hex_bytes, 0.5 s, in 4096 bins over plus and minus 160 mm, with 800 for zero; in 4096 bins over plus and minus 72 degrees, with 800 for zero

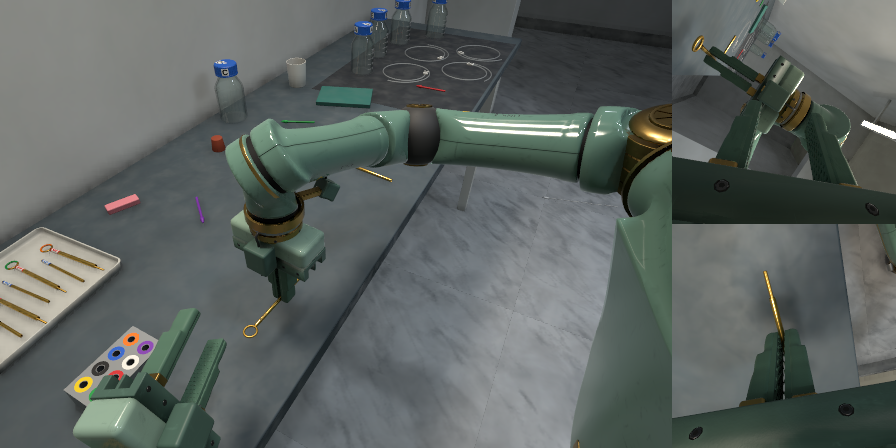R -73 455 385, -1 100 1, 85 1 -53, 4. L -135 362 245, 16 0 99, -37 -93 6, 40. Camera 517, 0 66 75, 100 0 0

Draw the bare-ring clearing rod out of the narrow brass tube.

85D6204C87F37FD624FF588D6FDA0B7FF7FB7FDA39
